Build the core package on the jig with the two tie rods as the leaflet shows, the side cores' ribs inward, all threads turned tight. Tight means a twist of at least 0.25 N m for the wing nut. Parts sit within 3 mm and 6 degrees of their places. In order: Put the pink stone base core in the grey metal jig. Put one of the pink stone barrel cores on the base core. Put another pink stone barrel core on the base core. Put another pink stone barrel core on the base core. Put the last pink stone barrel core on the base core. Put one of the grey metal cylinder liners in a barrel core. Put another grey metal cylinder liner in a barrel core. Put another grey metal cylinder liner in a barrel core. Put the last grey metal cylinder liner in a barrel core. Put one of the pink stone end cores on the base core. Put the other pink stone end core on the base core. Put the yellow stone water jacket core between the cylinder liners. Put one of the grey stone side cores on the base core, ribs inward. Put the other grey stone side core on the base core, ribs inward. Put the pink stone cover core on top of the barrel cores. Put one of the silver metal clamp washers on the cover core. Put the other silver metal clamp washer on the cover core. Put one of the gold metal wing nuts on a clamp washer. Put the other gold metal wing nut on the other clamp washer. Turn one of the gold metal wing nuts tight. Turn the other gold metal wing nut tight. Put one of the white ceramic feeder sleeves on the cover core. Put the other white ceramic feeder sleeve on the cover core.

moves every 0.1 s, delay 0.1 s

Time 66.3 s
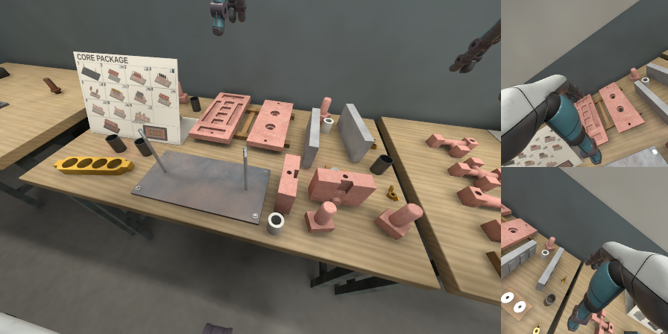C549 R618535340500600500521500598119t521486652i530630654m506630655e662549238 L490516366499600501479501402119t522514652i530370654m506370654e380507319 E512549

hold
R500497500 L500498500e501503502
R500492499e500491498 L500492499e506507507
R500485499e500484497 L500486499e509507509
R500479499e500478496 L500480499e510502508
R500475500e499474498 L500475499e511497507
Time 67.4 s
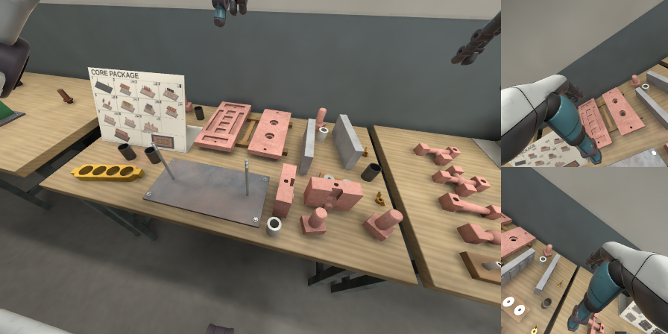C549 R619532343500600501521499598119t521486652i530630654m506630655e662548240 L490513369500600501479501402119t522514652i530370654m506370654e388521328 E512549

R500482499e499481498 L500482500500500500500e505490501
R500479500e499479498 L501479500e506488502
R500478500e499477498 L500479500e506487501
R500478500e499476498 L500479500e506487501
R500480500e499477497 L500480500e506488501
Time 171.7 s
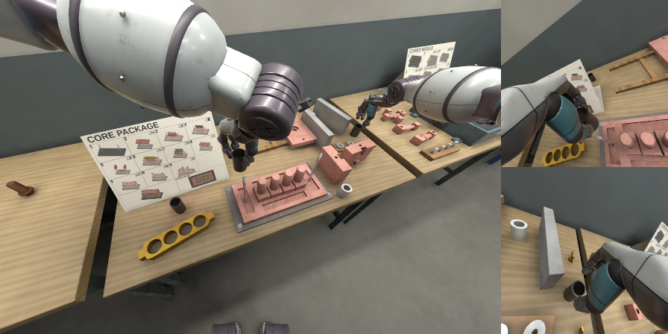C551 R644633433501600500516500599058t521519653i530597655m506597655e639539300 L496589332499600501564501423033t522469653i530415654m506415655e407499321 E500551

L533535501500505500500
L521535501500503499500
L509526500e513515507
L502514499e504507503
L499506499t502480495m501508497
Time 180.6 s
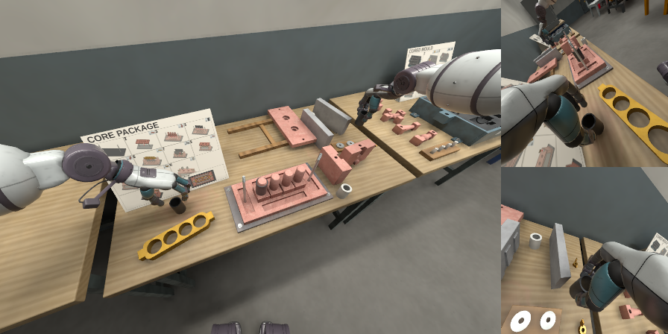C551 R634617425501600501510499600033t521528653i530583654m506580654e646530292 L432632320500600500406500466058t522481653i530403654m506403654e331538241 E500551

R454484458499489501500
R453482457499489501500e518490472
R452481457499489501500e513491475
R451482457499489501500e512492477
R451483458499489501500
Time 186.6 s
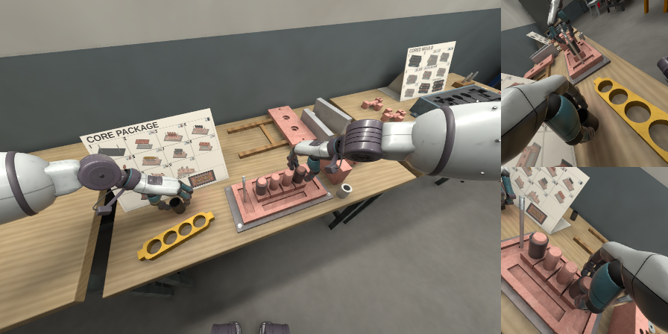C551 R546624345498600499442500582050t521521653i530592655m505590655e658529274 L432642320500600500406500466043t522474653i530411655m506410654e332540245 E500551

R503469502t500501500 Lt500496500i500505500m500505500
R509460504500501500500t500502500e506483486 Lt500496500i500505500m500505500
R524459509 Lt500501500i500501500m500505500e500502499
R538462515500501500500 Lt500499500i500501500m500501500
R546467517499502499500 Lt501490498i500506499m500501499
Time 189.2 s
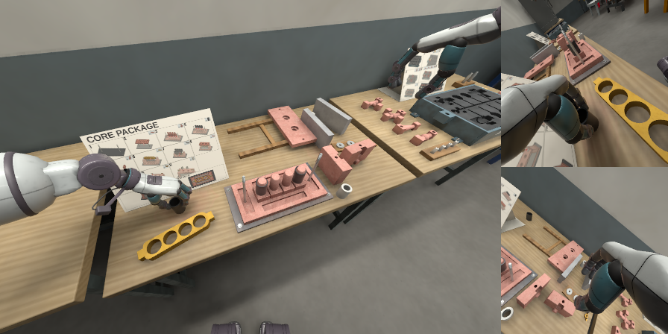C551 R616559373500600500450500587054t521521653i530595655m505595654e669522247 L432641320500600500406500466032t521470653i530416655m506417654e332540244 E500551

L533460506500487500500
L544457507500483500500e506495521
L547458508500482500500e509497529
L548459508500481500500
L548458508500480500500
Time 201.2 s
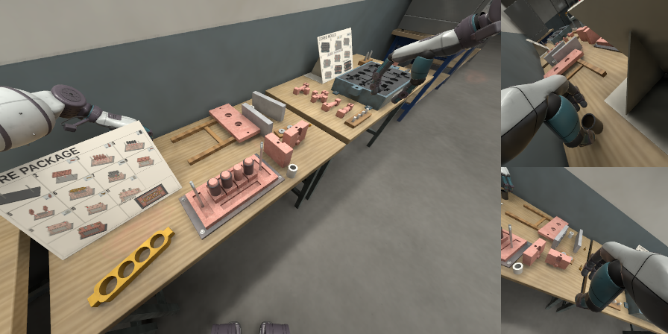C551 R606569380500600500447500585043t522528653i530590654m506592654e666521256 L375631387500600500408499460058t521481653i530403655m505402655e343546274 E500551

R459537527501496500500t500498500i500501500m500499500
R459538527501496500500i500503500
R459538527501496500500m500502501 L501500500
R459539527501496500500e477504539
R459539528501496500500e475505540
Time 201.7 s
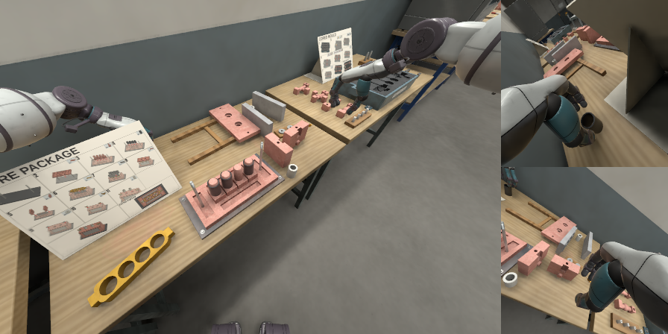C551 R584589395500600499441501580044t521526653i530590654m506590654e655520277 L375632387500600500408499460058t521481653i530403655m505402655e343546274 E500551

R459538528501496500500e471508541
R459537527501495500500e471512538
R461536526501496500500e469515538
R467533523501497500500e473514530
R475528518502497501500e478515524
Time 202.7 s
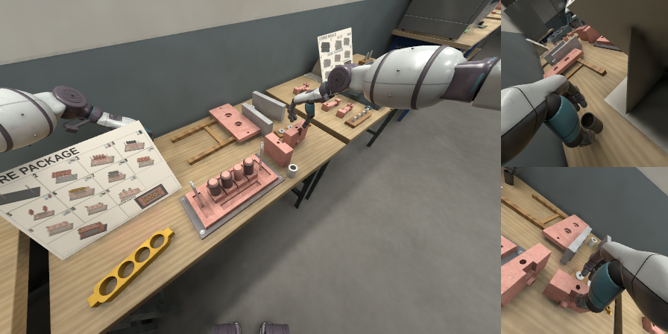C551 R556619413500600500433500574045t521525653i530590654m506591655e633530305 L375632387500600500408500460058t521481653i530403655m505402655e343546274 E500551

hold
L502505502501501499500
L503510503
L503519502
L501524501t500498500i500502500m500502500
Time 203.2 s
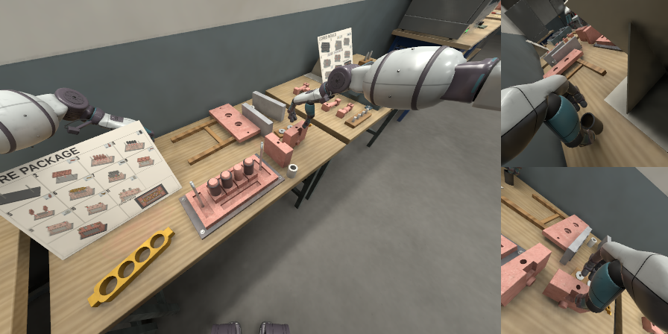C551 R556619413500600500433500574045t521525653i530590654m506591655e634530305 L376634388501600501408501461058t521481653i530403655m505402655e344548275 E500551

L499522500t500495500i500505500m500505500e504506507
L499513500t500495500i500506500m500505500
L500505500t500495500i500506500m500505500
Lt500496500i500506500m500505500
Lt500496500i500506500m500505500
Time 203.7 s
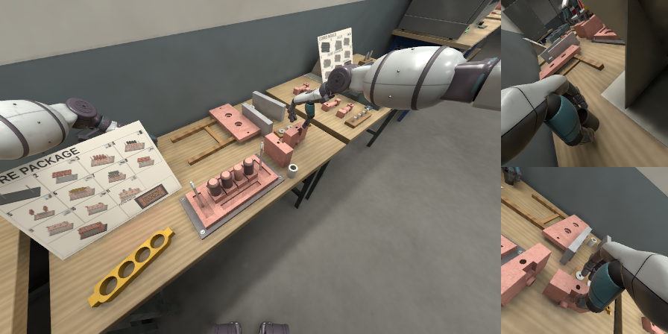C551 R556619413500600500433500574045t521525653i530590654m506591655e634530305 L376643388501600501408501461048t521477653i530409655m505408655e346551276 E500551

Lt500496500i500506500m500505500
Lt500496500i500506500m500505500
Lt500496500i500501500m500505500
L500500500t500501500m500505500
Lm500506500
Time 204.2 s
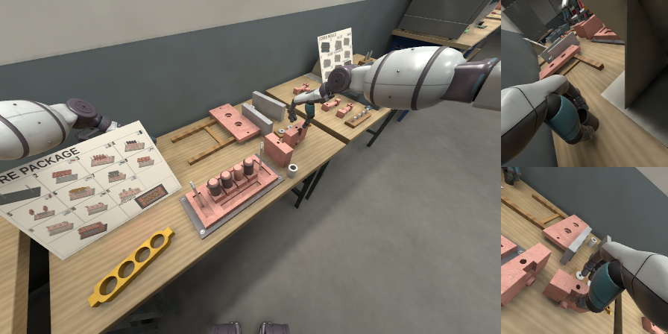C551 R556619413500600500433500574045t521525653i530590654m506591655e634530305 L376643388501600501408501461036t521472653i530416655m506416655e346551276 E500551

Lt500495499i500506499m500501499
Lt501485497i500510497m500502498
Lt501480496i500512497m501503498
Lt501482496
hold
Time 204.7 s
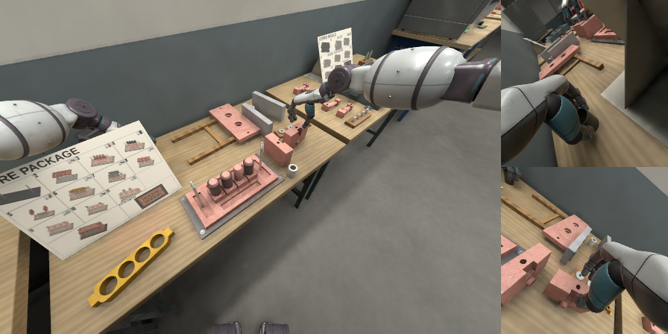C551 R556619413500600500433500574045t521525653i530590654m506591655e634530305 L376643388501600501408501461033t521471653i530417655m506418654e346551276 E500551

Lm500505498
Li499512497
hold
Lt502482497
Lt502482496i500513497
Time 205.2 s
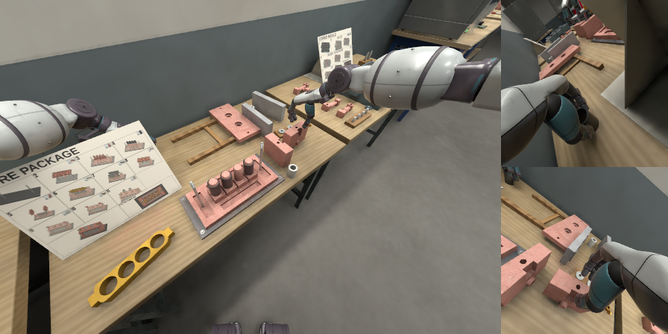C551 R556619413500600500433500574045t521525653i530590654m506591655e634530305 L376643388501600501408501461033t521471653i530417655m506418654e346551276 E500551

Lt502481496
hold
Lt503480495i499514496
Lm500506498
Lt503479495
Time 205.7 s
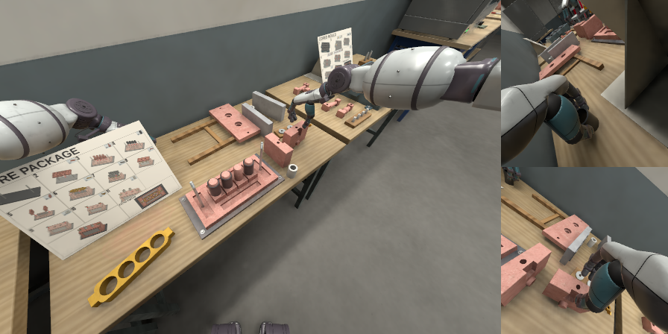C551 R556619413500600500433500574045t521525653i530590654m506591655e634530305 L376643388501600501408501461033t521471653i530417655m506418654e346551276 E500551

L500498500i499515496
L500491500t502478495
L501480500
L507463498500498500500t503477494i499516495m501506498
L514448496500495500500e489478484
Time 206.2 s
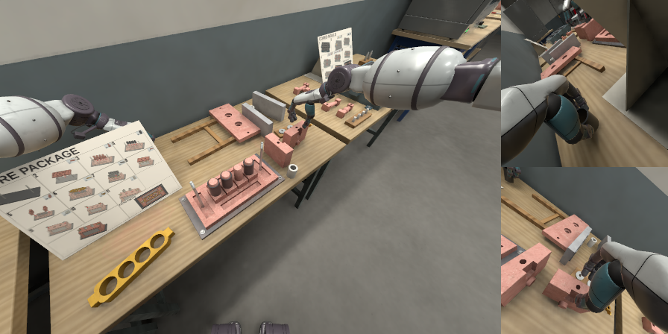C551 R556619413500600500433500574045t521525653i530590654m506591655e634530305 L376637388500600500408501461032t521470653i530417655m505418654e345549275 E500551

L518439494500493500500e488475481
L520439493500493499500e490477483
L520439493500493499500e492477484
L520440493499492500500
L521439494499492499500
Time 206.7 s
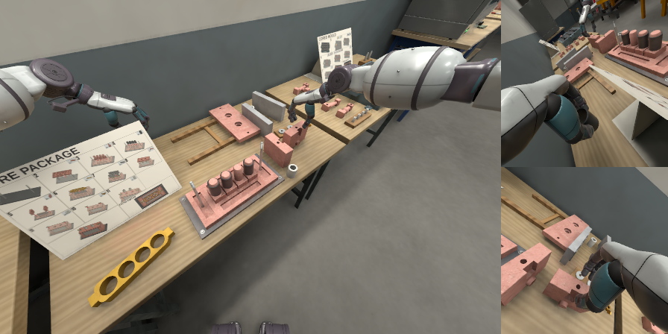C551 R556620414500600500433500574045t521525653i530590654m506591655e634530305 L386607385500600501414501449032t522470653i530417655m506418654e339538266 E500551

L521441493499492499500
L521439493500492500500e497482492
L522441492500492500500e497481492
L531455489500489499500e498486492
L541473485500485499500e499490494
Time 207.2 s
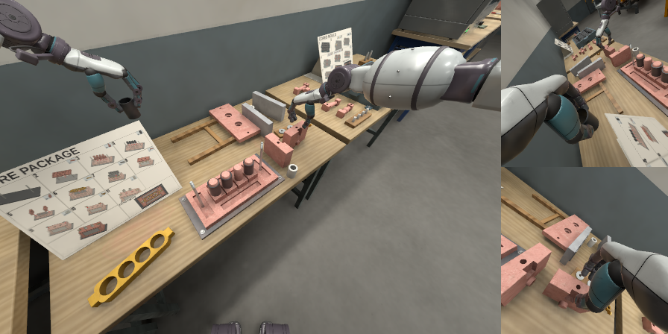C551 R556619413500600500433500574045t521525653i530590654m506591655e634530305 L397575381500600501423501436032t522470653i530417655m506418654e337528261 E500551

L549491483500481500500e499494496
L553503481500479500500e500494498
L555512481500479500500
L554518481500480500500
L554521481500480499500
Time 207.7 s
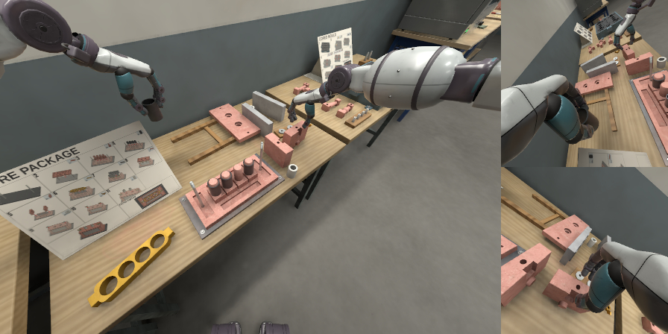C551 R556619413500600500433500574045t521525653i530590654m506591655e634530305 L424575371499600501450500413032t522470653i530417655m506418654e337524260 E500551

L553521481500479499500e513494526
L553522481500479500500e519491535
R500500500 L553521481500480500500e524490541
L554521481500480500500e530494548
L553521481500479500500e539493554
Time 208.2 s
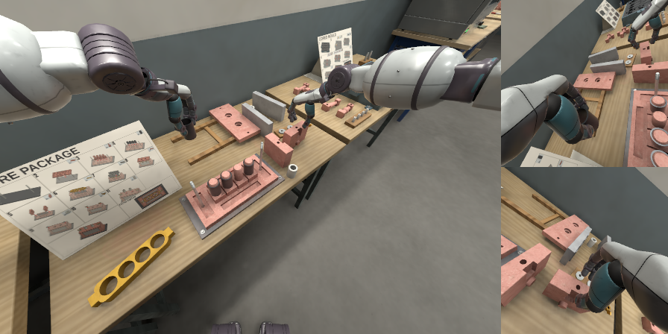C551 R556619413500600500433500574045t521525653i530590654m506591655e634530305 L452586361500600501486501401032t522470653i530417655m506418654e345521275 E500551

L553522481499479500500e546495558
L553521482499479501500e553496560
Re500501500 L554521481500479501500e562501561
L552521482500480501500e565505556
L544519485500483501500e558507545
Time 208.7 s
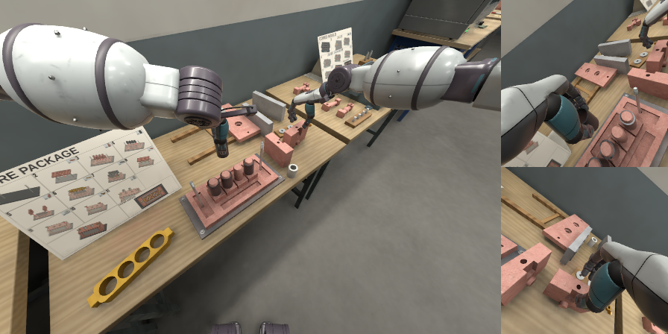C551 R556619413500600500433500574045t521525653i530590654m506591655e634530305 L480597351500600501524501403032t522470653i530417655m506418654e370519305 E500551

L532519488499487501500t501477494e548511533
Re500499500 L517515493e526508517
L505510498
L499504500500500500500
L499505499
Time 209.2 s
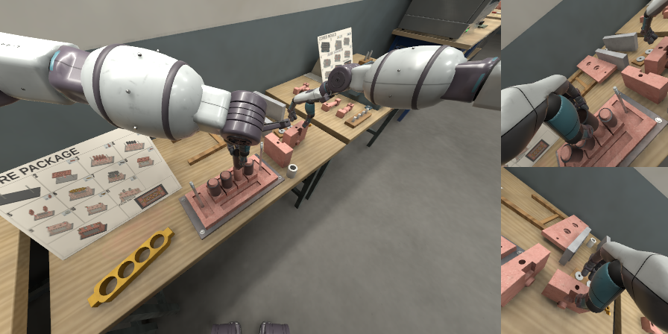C551 R556619414500600500433500574045t521525653i530590654m506591655e634530305 L491605347499600501538501408032t521470653i530417655m506418654e390523319 E500551

hold
L501500500
hold
hold
hold
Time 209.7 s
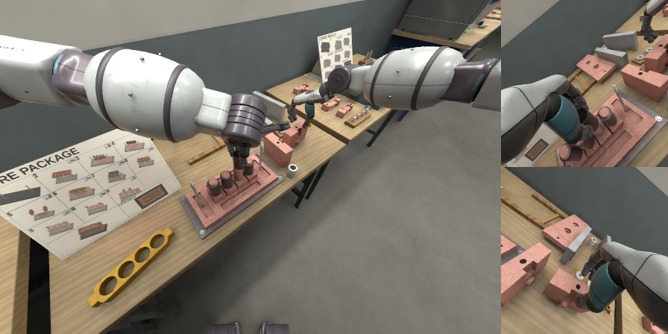C551 R556619413500600500433500574045t521525653i530590654m506591655e633530305 L491606347499600500538501408032t521470653i530417655m506418654e390524319 E500551

L499500500
L497502500
L496503500501500499500
L496504500
L497504500
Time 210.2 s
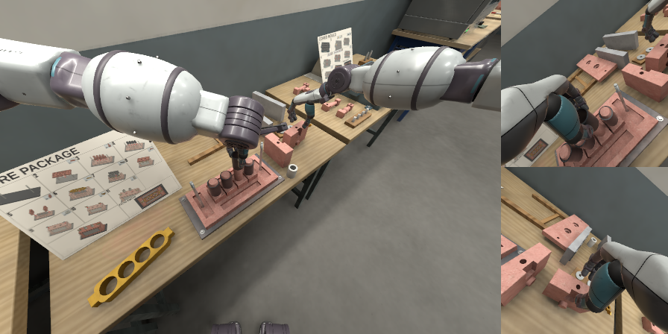C551 R556619413500600500433500574045t521525653i530590654m506591655e633530305 L490607347500600501538501408032t521470653i530417655m506418654e389525319 E500551

L498504500
L499505500
L500505500
L500505500
L500504500
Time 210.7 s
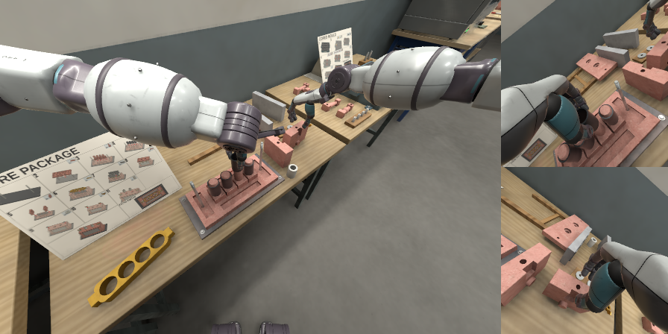C551 R556619413500600500433500574045t521525653i530590654m506591655e634530305 L489610347500600501538501408032t521470653i530417655m506418654e388527318 E500551

L500503500
Lt503477494
L500500500
hold
hold
L500512500e503504502
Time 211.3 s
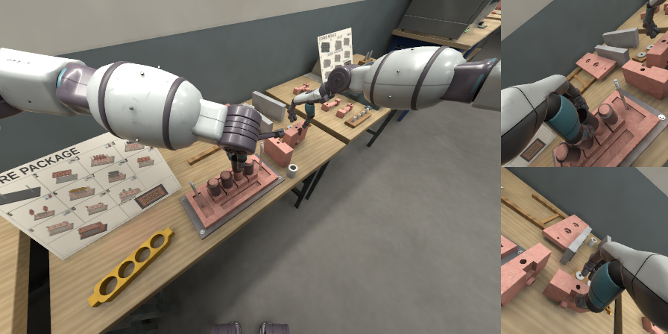C551 R556619413500600500433500574045t521525653i530590654m506591655e634530305 L489611347500600501538501408032t521470653i530417655m506418654e388528319 E500551

L500525500501500499500e502512502
L500531500e504517503
L500528500
L500521499m500505499
L500511500
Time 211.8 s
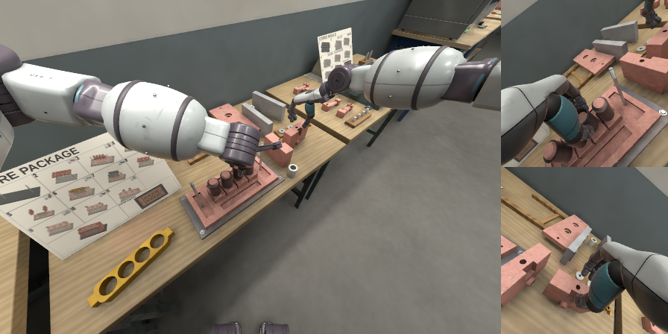C551 R556619413500600500433500574045t521525653i530590654m506591655e634530305 L489622347501600502538501408032t521470653i530417655m506418654e389534320 E500551

L500506500
L500504499
L500503499
hold
hold
hold
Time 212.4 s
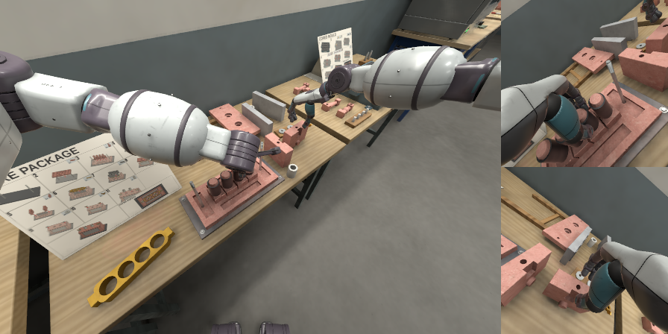C551 R556619413500600500433500574045t521525653i530590654m506591655e634530305 L489625347501600502538502408032t521470653i530417655m505418654e390536320 E500551

R499503501500499500500 Lt502483496i500513497m501504499
R497507502 L500502500t501494499i500504499m500501500
R497513502 Lt500501500i500499500m500499500
R498517502
R499520501e496507504 Li500499500m500499500
R499518501t500502500i500499500m500498500e496507504 Lt500501500m500499500
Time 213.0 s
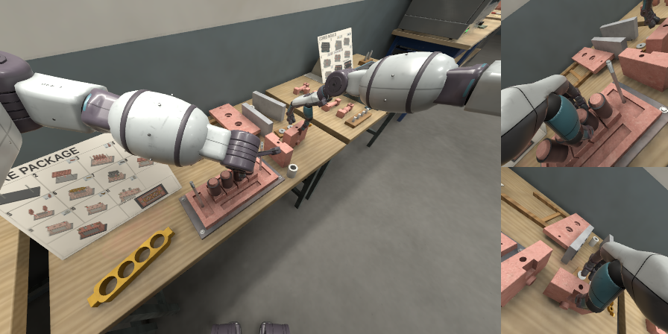C551 R555624414500600500432500574045t521525653i530590654m506591655e632533306 L489625347501600502538502408036t521472653i530415655m505417655e390536320 E500551

R499512501t500506500i500496500m500495500e498504501 L500498499t500503500i500497500m500497500
R500508500m500495500e499504501 L500495500t500506500i500492500m500491500
Ri500496500m500495500e500502500 L500488500t500508500i500490500m500490500
Rt500504500i500496500m500495500 L499481500t500505500i500494500
Ri500496500m500495500 L497467501t500501500m501497500e494478495
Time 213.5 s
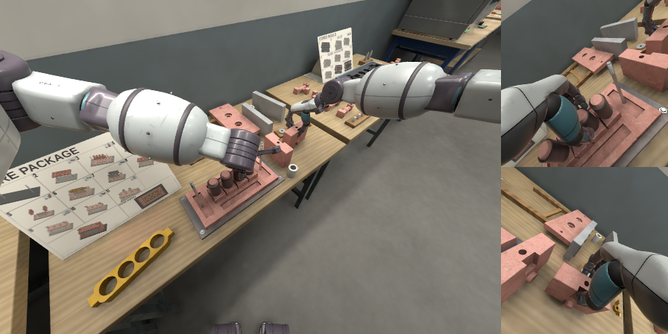C551 R555630414500600500432500574035t522531653i530586654m506585655e631536307 L489624347501600502538502408049t521478653i530407655m505408655e389535320 E500551

Rt500503500i500496500m500495500 L491460502500502500500e485473489
Rt500498500i500496500m500500499 L474462506500507500500e465474475
Rt499500500i500501500m500499499 L455469510499511500500e444480458
Rt501511498i500495499m500495499 L444473513499513500500e437485447
Rt502522494i500488496m501491497 L443471514500514500500
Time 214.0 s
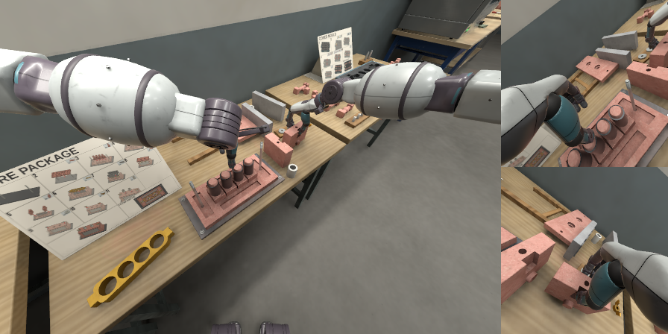C551 R554631414500600500432500574031t521531653i530582655m506582654e631536307 L479606349501600502530501405053t521479653i530405655m506405655e375524309 E500551

Rt503529490i500482494m501489496 L445475512499514500500
Rt503528491i500484495e500500501 L446472513500513499500e450498438
Rt503528491i500483495m500489496 L445473513500513499500e458499439
L445473513500514500500
Ri499483495 L445472514500514500500
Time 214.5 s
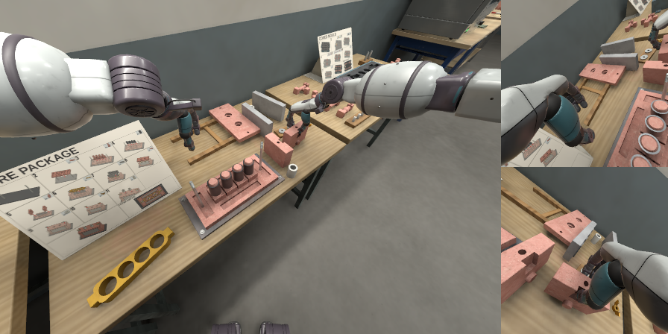C551 R555629414500600500432500574026t521535653i530581654m506581654e631535307 L450592356501600501505501400053t521479653i530405655m506405655e347520278 E500551

L445474513499513500500
L445473513500513500500e481507457
L445473513500513500500e485504462
L445473513500514500500e489504469
L445474513500514500500e492505476
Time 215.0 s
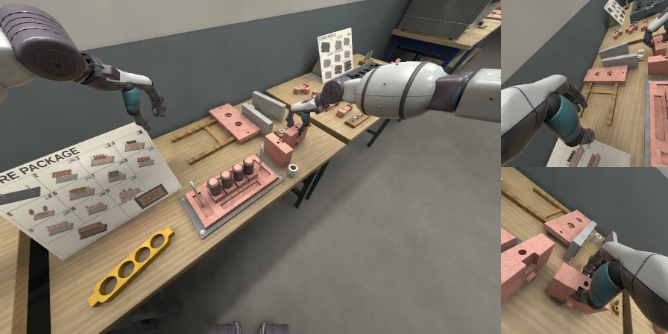C551 R555630414500600500432500574026t521534653i529581654m505581654e631535308 L421577363500600500480500402053t521479653i530405655m506405655e335524254 E500551

L445474514500513500500
L447474513500513500500
L453477511500512501500
L461481510500510501500
L473487507500506501500
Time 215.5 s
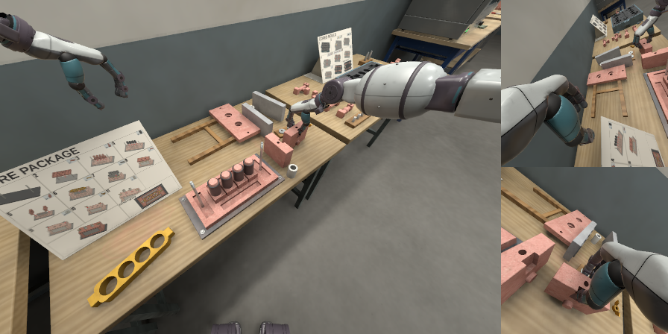C551 R555630414500600500432500574026t521534653i529581654m505581654e631535308 L393564370500600500457500410053t521479653i530405655m506405655e333526245 E500551

L483492504500504501500
L492497502
L498499501
hold
hold
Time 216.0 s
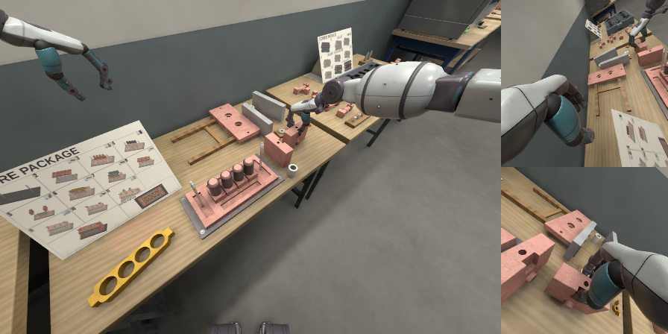C551 R555630414500600500432500574026t521534653i529581654m505581654e631535308 L385560372500600500450500413053t521479653i530405655m506405655e333526246 E500551

R500493500
R499482499
R497462497500503500500
R494443494501507500500e506465492
R490431490501509500500e505456490 Le500497498
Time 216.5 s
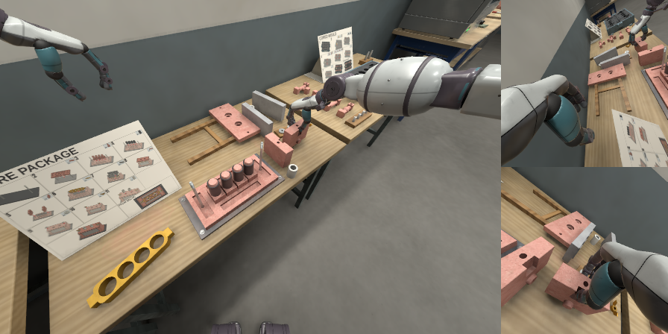C551 R554624413500600500433500575026t521534653i529581654m505581654e632532305 L385560372499600500451500413053t521479653i530405655m506405655e332526245 E500551

R488434486500511500500e504456489
R485448483499516500500
R482466479499521500500e501477493
R478477475499524500500e503493495
R476478473500526500500e500497499
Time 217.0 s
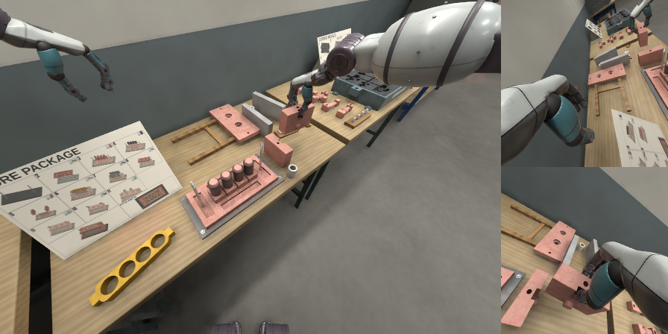C551 R547597406500600500455500589026t521534653i529581654m505581654e635513301 L385560372500600500451500413053t521479653i530405655m506405655e333525246 E500551

R474476472500527500500
R473478470500527500500
R473478471500527499500
R473479472500527499500e473477515
R473480472499528499500e469476517
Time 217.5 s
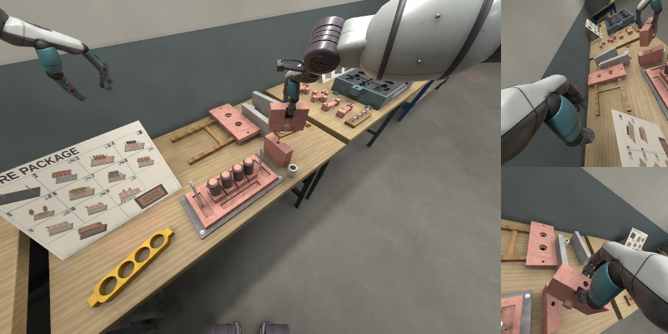C551 R535587391499600501502499600026t521534653i529581654m505581654e631508303 L385560372499600500451500413053t521479653i530405655m506405655e333525245 E500551

R474480471499528499500e465477518
R474479470499527499500e462477518
R473480470499527499500e459478518
R473483471499527499500e454478518
R474488472498527499500e453478516
